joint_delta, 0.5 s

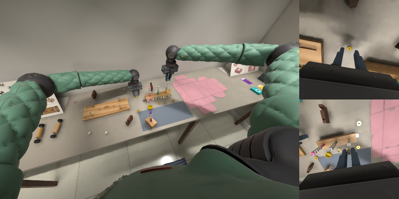R joints 92 63 -101 113 -93 81 -130, 703 -358 199, 0 0 -100, 0 -100 0, 13. L joints 81 15 -104 87 82 -73 73, 769 -100 37, 0 0 -100, -1 -100 0, 31. Torso joints 719. Base. Head -17 49. Camera 138 -28 694, 62 -19 -76, -30 -95 0

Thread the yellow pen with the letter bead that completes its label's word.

R498500500502501500500495 L500500500501500500501500 B500500500 E500500
